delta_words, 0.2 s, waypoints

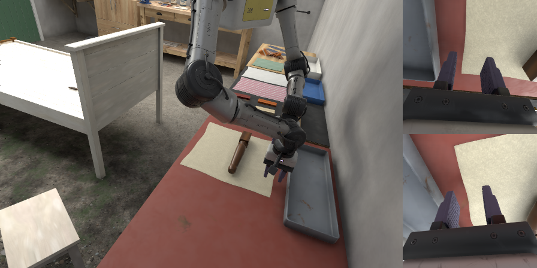R 314 550 582, -1 100 0, -93 -1 37, 39. L 393 548 777, 0 100 0, -93 0 37, 40. Base. Camera 602, 6 57 82, 99 -11 0

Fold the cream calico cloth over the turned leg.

R down 24 tipaway 0 L down 25 B500500500
